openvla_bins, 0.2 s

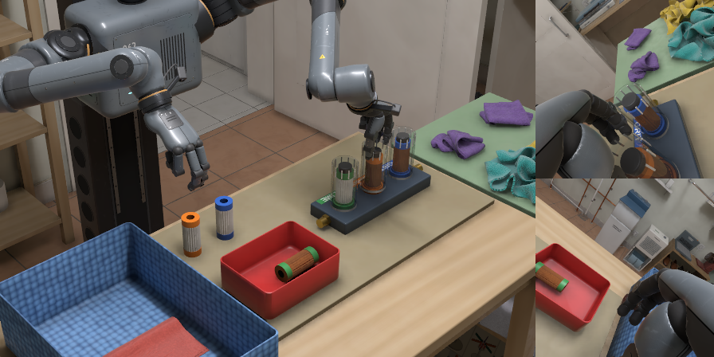R -156 -8 1705, 1 84 54, 65 41 -65, 49, tips 17 14 123, 26 79 125, 6 80 125, -13 40 67. L 238 -74 1963, 0 84 54, -45 48 -75, 57, tips 15 -9 124, 27 -82 125, 6 -83 125, -13 -42 57. Base. Camera 1990, -1 -84 -54

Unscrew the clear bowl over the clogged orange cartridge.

128 128 128 128 128 128 130 128 128 128 128 128 128 128 128 128 128 128 128 128 128 128 128 182 162 184 128 130 128 129 123 128 128 123 128 128 129 133 128 128 128
